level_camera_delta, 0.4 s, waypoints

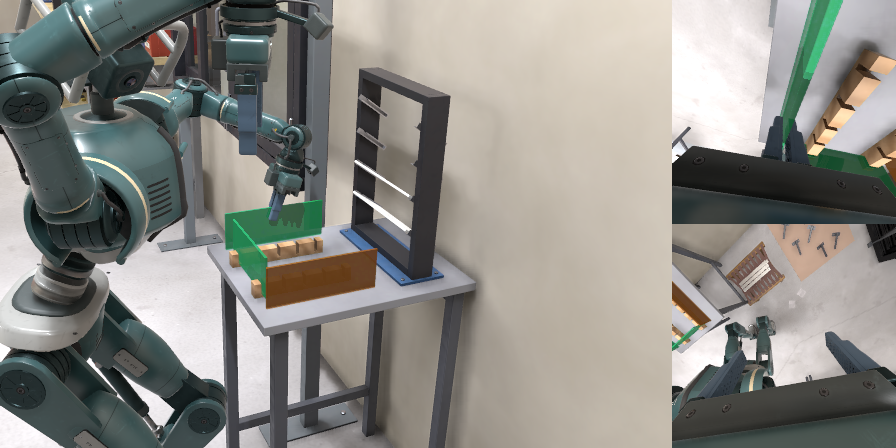R -97 245 845, 0 100 0, 5 0 -100, 110. L -135 688 1619, -28 95 -13, 44 0 -90, 6. Base. Camera 765, 2 40 92, 100 -4 0

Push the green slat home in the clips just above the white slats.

L510378489497488491494
